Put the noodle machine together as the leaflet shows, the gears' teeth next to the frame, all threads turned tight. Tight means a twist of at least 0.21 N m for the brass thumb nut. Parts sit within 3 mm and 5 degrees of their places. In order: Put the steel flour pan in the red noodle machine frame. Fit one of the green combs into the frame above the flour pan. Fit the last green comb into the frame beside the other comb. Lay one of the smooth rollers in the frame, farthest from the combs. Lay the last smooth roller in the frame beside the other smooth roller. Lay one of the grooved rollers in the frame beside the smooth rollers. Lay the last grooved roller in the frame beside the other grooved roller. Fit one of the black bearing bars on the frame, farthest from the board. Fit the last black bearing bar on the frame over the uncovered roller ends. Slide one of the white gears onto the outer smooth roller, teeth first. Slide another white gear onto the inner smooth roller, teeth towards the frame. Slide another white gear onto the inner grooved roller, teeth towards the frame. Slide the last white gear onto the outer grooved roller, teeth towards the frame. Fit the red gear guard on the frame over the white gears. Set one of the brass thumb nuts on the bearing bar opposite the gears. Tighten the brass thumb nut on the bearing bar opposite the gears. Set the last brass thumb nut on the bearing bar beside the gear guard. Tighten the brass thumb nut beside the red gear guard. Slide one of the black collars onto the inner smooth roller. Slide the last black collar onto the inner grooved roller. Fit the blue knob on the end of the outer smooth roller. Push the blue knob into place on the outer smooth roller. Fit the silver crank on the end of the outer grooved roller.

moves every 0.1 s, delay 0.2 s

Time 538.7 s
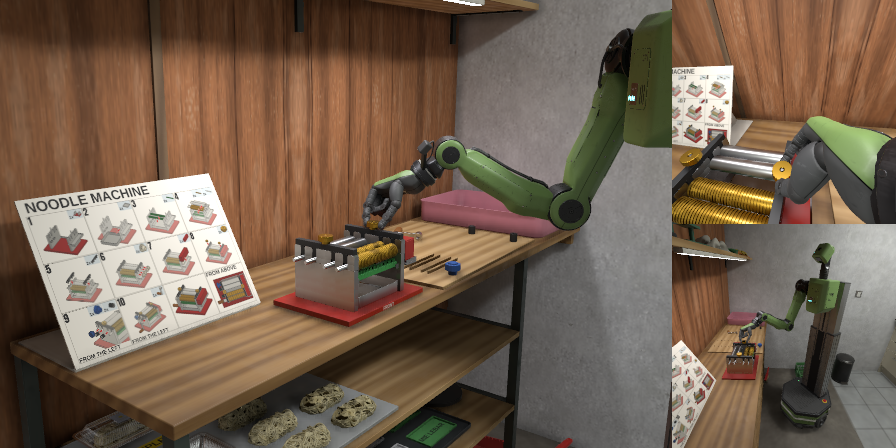C512 R521576604460581456427501569011t510530623i515566626m507545563r490544555e627568607

R501501503498503503500t512539481
R501501503495505506500
R501502503493506508500
R501502503492506509500
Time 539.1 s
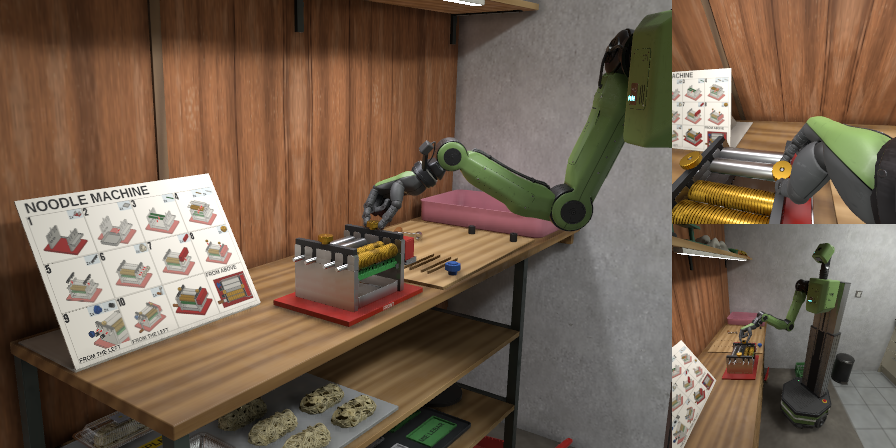C512 R521576604457579455429501570011t511530623i515566626m507545563r490544555e628568607

R502502503492506509500
R502502503492505509500
R501502503494504508500
R501502503495503506500t513538481i509456476
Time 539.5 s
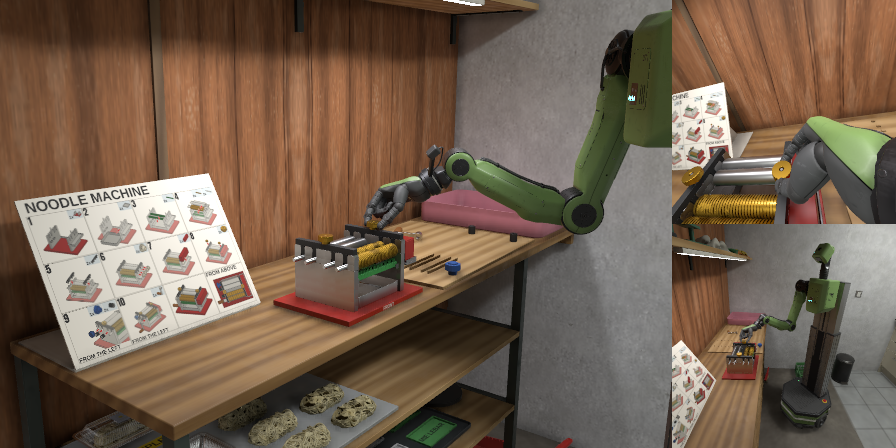C512 R522576604446569452434501575011t511530623i516567626m507545563r490544555e634570607

R500501504497502504500
R500501504
hold
Rt513537482
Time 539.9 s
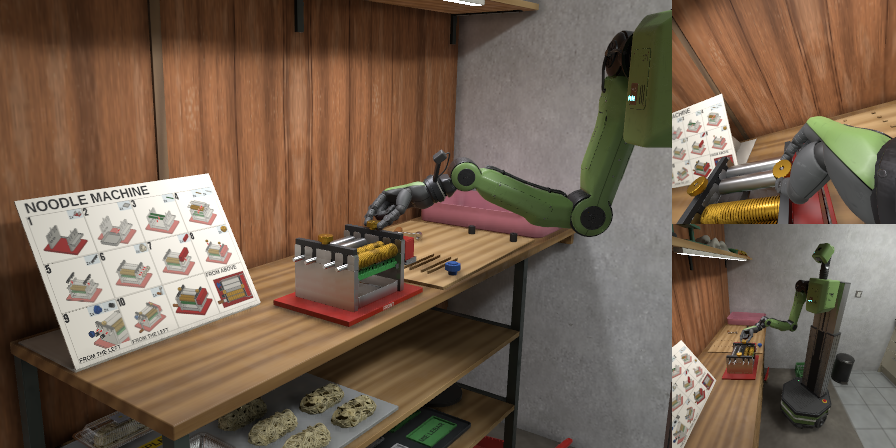C512 R522576604438559449437501578010t511531623i515568626m507545563r490544555e638571607

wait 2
Rt507520494i503475492
Rt499500500i500499500
Rt500499500i500502500
Rt500498500i501503500
Rt500498500i500503500
Rt500494500i500505500m500499503r500499502
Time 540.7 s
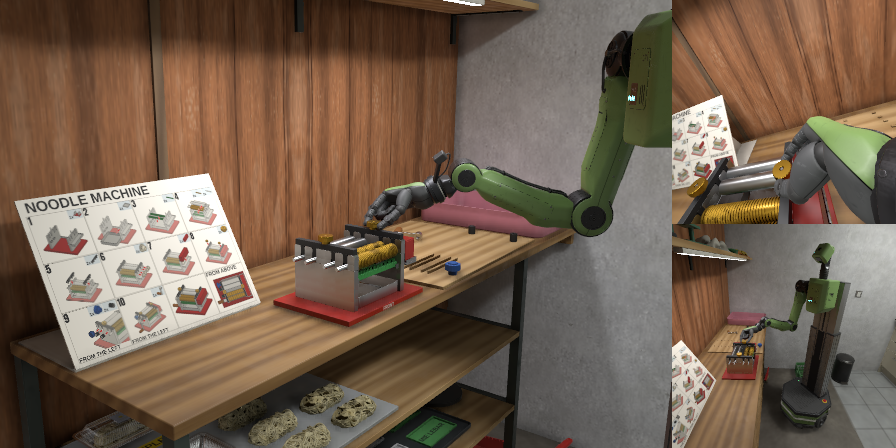C512 R522576604437559449438501578013t511529623i515570626m507545563r490544555e639571607

Rt502493500i500502499m500499506r500497506
Rt502493501m500500506r500497506
Rt502497501i500499500m500500506r500498506
Rt501500501i500499500m500500505r500500505
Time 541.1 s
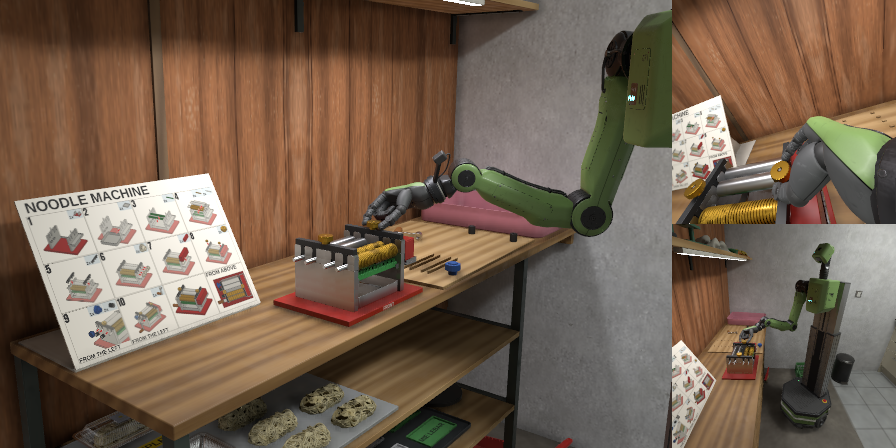C512 R522576605437559449438501578021t513523623i515574626m507544566r490542558e639571608

Rm500500504
Rr500500502
hold
hold
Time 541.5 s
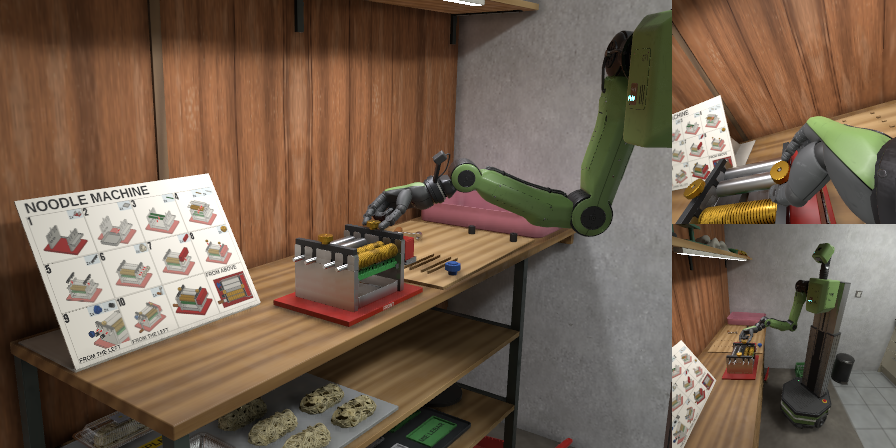C512 R522576605437559450438501578023t515520625i515573625m507544573r490540565e639571608

R508492507501501500500
R515486515502502499500t500503500i499497500
R514487521504503496500t501510498i501492498r500500499
R508495526506503491500t500502500i500498500r500500501
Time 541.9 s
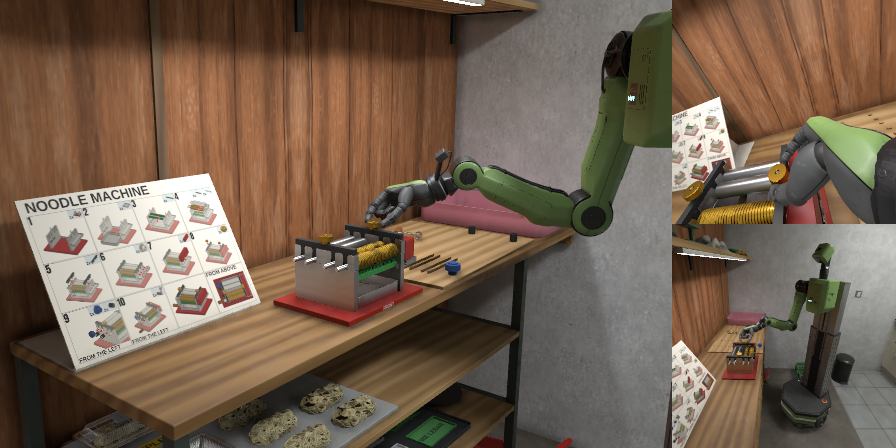C512 R523575606436559450438500579022t515521625i515572625m507544574r490540566e640571609

R503515538509504484500t501509498i501492498m500500499r500500499
R503535551511505479500t500497501i499502501m500500501r500500501
R508544562512507476500
R514541569512508476500
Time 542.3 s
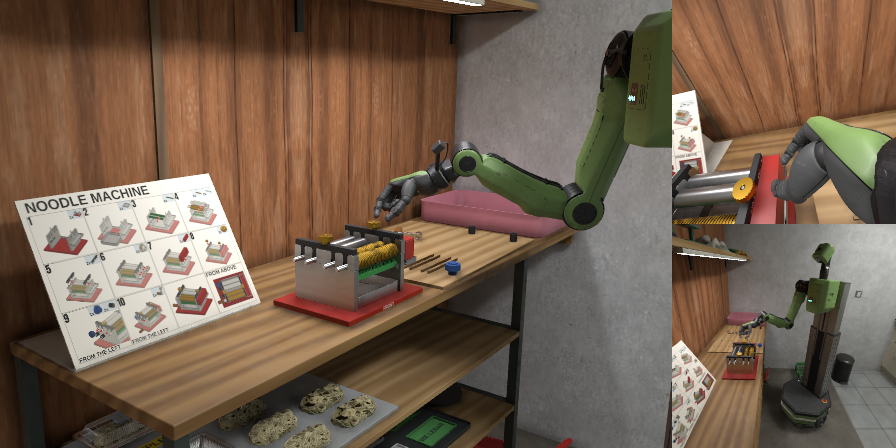C512 R527577620445574460443502582011t516529623i516565624m507544573r490540566e638569619

R519533573511509476500
R524527576511511476500i500501500
R529519577510512477500
R534512576509513477500
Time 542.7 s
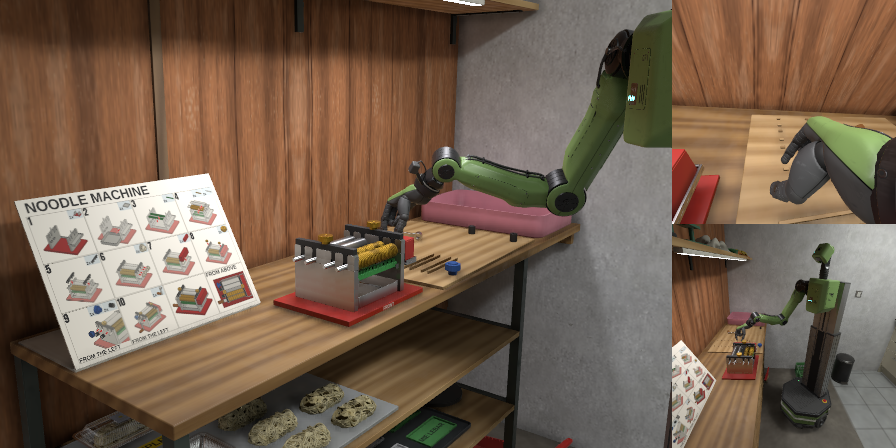C512 R533593646468592477453505588017t515524625i515569625m507544575r490540566e634564633

R539505575508514478500
R543499574507515479500
R547493571507515480500
R550487568506516480500
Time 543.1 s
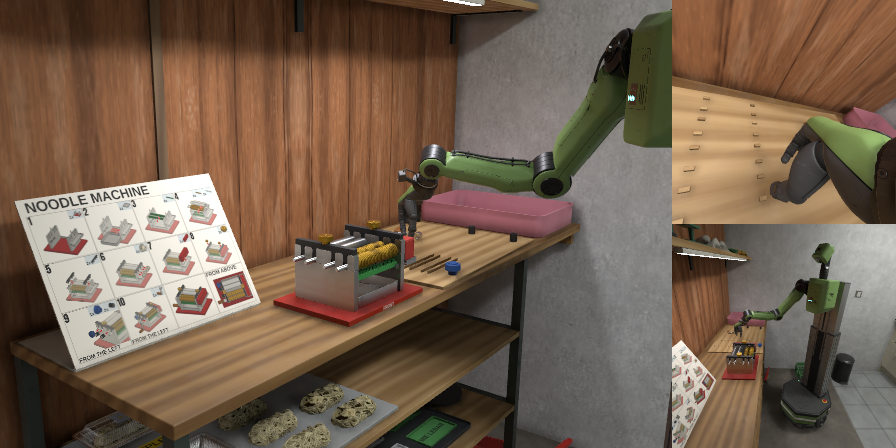C512 R548599678497600492472507596018t515524625i515570625m507544575r490540566e630556647

R554482563504518481500
R555477557503518482500
R554475549502518484500
R551475540502517486500
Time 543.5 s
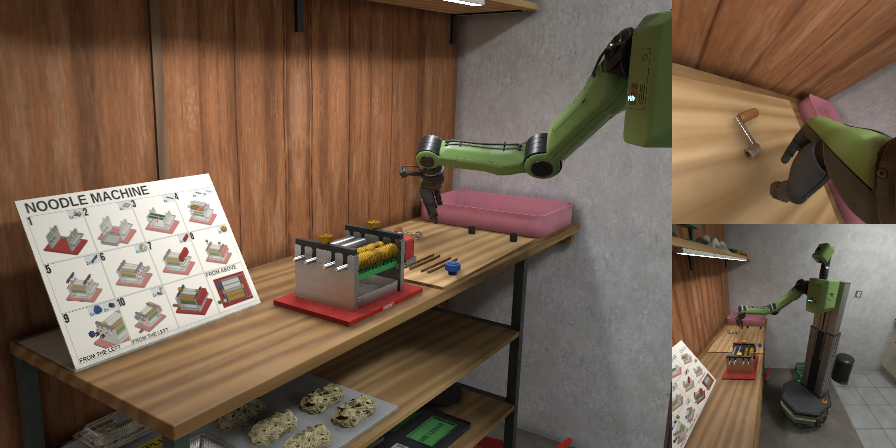C512 R572594710528596497501503600018t515524625i515570625m507544575r490540566e629545659

R545477531501514489500
R538479524500512491500
R530482517500510493500
R523486512500508495500
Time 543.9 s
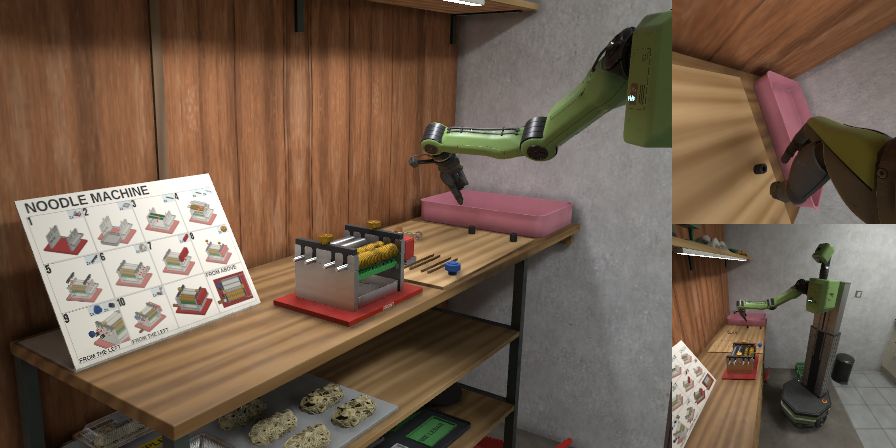C512 R593583726544589490524499597018t515524625i515570625m507544575r490540566e629536667

R514493506500504497500
hold
hold
hold
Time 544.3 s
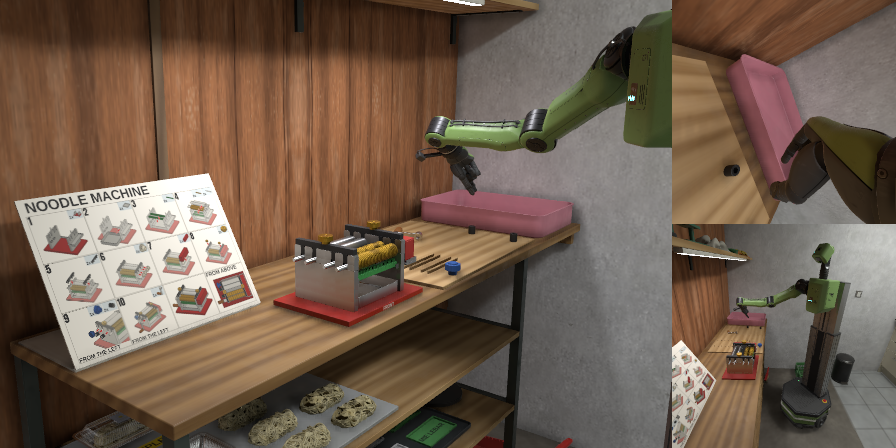C512 R601579730548586485533498594018t515524625i515570625m507544575r490540566e630531671

R500499499500500500500
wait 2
R500500500
R500502500
R501513501500499501500
R501526502500498502500
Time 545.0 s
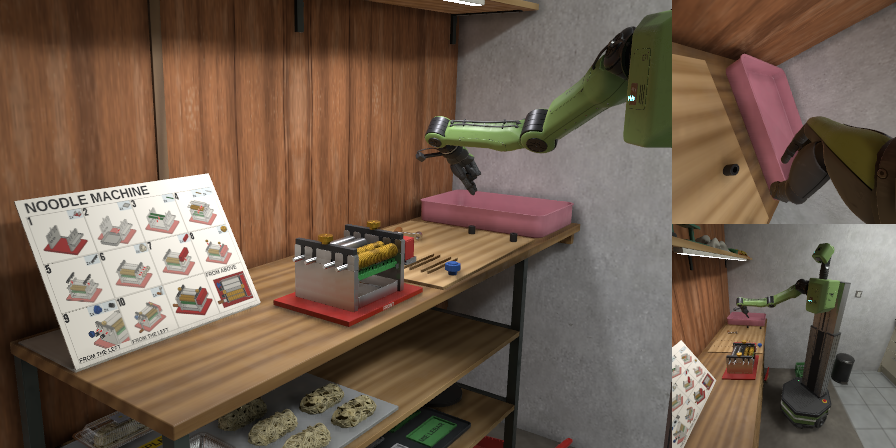C512 R601579730549586485533498594018t515524625i515570625m507544575r490540566e630531671

R502536503500496502500
R502539504500494503500
R501535503500492503500
R500528502500492502500
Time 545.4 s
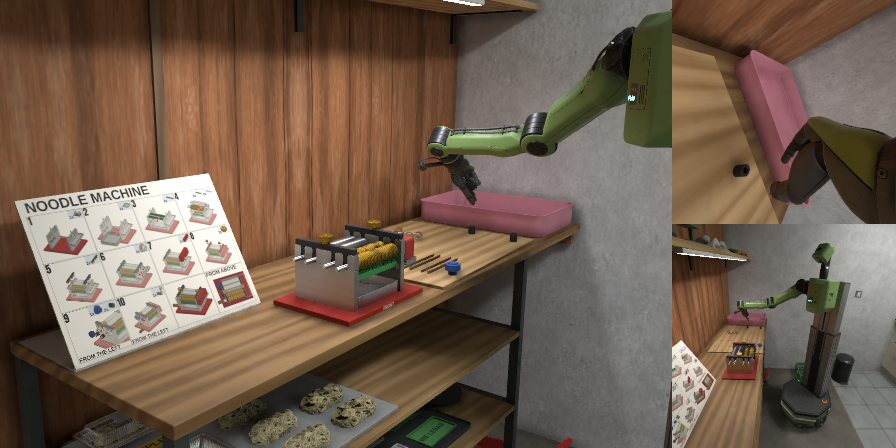C512 R601586731547587486531499595018t515524625i515570625m507544575r490540566e630534669

R500522500500492501500
R500518499500492501500
R500515499500491500500
R499512500500491500500
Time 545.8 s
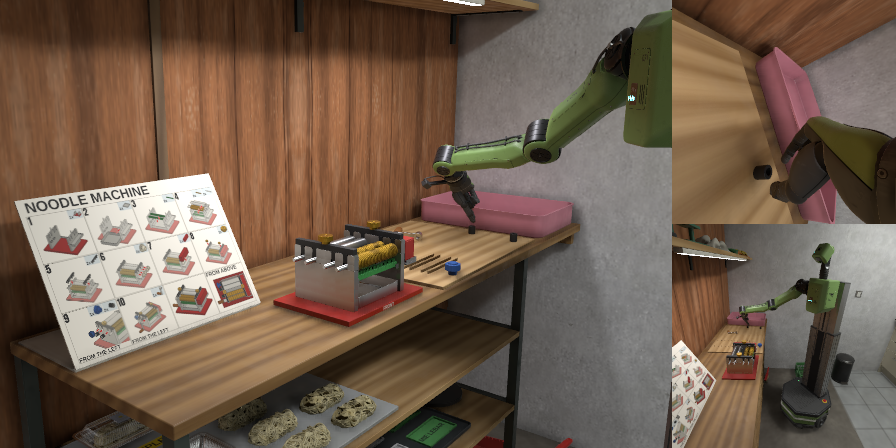C512 R602601732546588491519500598018t515524625i515570625m507544575r490540566e631538666

R499510499500493500500
R500508499500495500500
R500505499
hold
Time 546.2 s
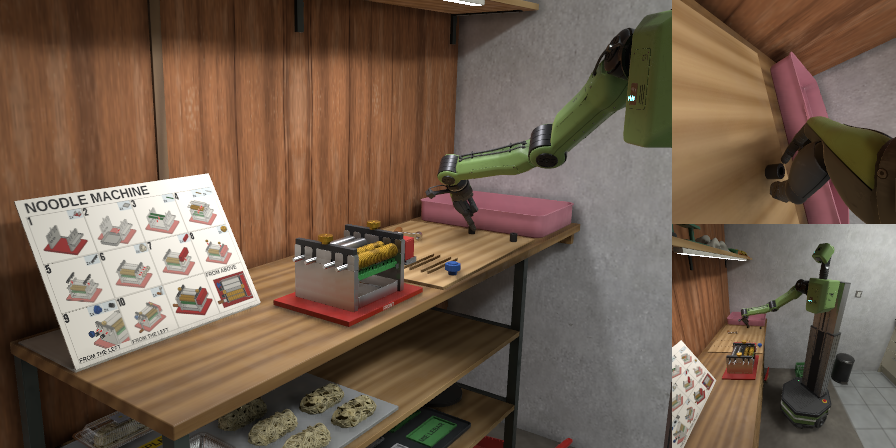C512 R602606732547588496508500600018t515524625i515570625m507544575r490540566e634540665

hold
Rt500507500i500495500
hold
Rt500506500i500495500
Rt500505500i500495500
